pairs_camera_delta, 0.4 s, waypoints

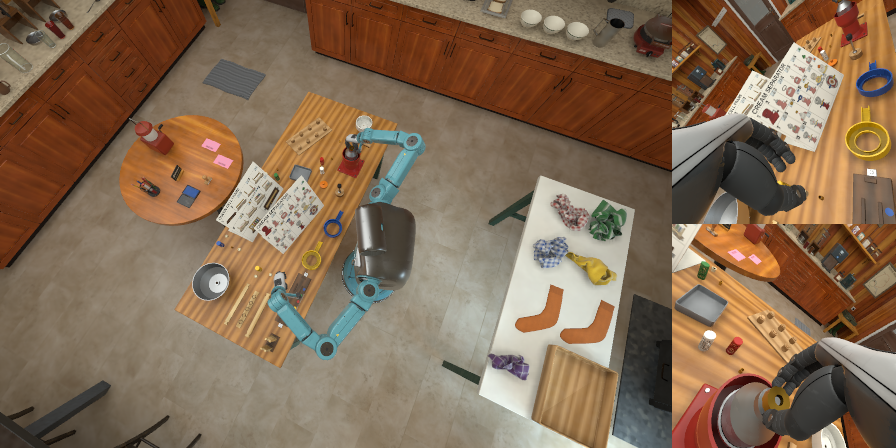R 98 -480 1762, 4 31 95, -77 -60 23, 26, tips 15 26 124, 24 66 126, 6 68 125. L -260 294 1414, 4 31 95, 34 89 -30, 28, tips 15 -26 124, 24 -68 125, 6 -68 125. Base. Camera 1762, -3 -31 -95

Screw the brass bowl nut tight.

R: position x=+0 y=+0 z=+0 rotation rx=+1.6 ry=+11.1 rz=+33.4 grip=-15 thumb thumb_x=+2 thumb_y=+18 thumb_z=-5 index index_x=-2 index_y=-10 index_z=-3 middle middle_x=+0 middle_y=-9 middle_z=-3 | L: position x=+0 y=+0 z=+0 | base forward=+0 left=+0 turn_left=+0.0
